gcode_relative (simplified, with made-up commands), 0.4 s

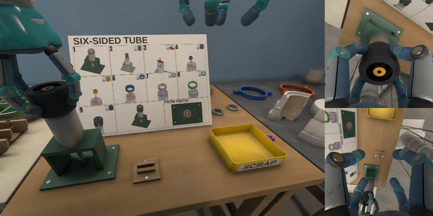R 363 -164 304, -1 0 -100, -72 69 1, 63, tips 0 -38 123, 38 0 123, 0 38 123, -38 0 123. L 410 100 187, -1 0 -100, 92 -39 0, 51, tips 0 32 122, 31 0 122, 0 -32 122, -33 0 122. Base. Head -16 32. Camera 163 -25 295, 81 -23 -53, -28 -96 0

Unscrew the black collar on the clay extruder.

T1 G91 G1 X0.0 Y0.0 Z0.0 A0.0 B0.0 C0.0 S63.2
T2 G91 G1 X-0.8 Y-0.5 Z0.3 A0.3 B-0.4 C47.2 S36.3
